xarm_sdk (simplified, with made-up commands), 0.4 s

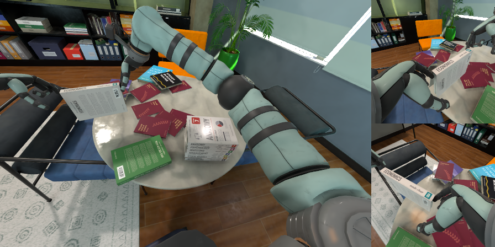R 638 -32 972, -42 47 -77, 90 7 -44, 41, tips 13 3 104, 12 75 105, 5 37 63. L 640 162 961, -32 -59 -74, -93 33 14, 40, tips 13 -3 104, 12 -74 105, 5 -37 62. Base. Head -25 34. Camera 207 -47 1242, 58 -34 -74, -40 -91 11
right.set_servo_cartesian([637.7, -31.6, 972.2, -150.5, -27.1, 80.3])
right.set_gripper_position(432)
right.move_thumb(12.7, 2.5, 104.2)
right.move_index(11.8, 75.5, 104.7)
right.move_middle(5.3, 36.7, 62.8)
left.set_servo_cartesian([640.5, 161.9, 960.7, 169.1, -40.9, -102.1])
left.set_gripper_position(422)
left.move_thumb(12.8, -3.0, 104.2)
left.move_index(12.1, -74.1, 105.2)
left.move_middle(5.4, -37.0, 62.1)
base.move(0.0, 0.0, 0.0)
head.move(-24.8, 34.0)

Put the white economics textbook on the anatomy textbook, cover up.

right.set_servo_cartesian([629.8, -28.2, 1025.1, -150.2, -27.8, 81.0])
right.set_gripper_position(425)
right.move_thumb(12.6, 2.6, 104.2)
right.move_index(17.6, 73.6, 105.8)
right.move_middle(5.4, 36.7, 62.9)
left.set_servo_cartesian([633.0, 158.8, 1013.0, 169.2, -41.5, -103.0])
left.set_gripper_position(449)
left.move_thumb(13.6, -2.7, 104.0)
left.move_index(17.1, -78.6, 105.2)
left.move_middle(5.4, -37.1, 62.3)
base.move(0.1, 0.2, 0.0)
head.move(-24.7, 33.9)
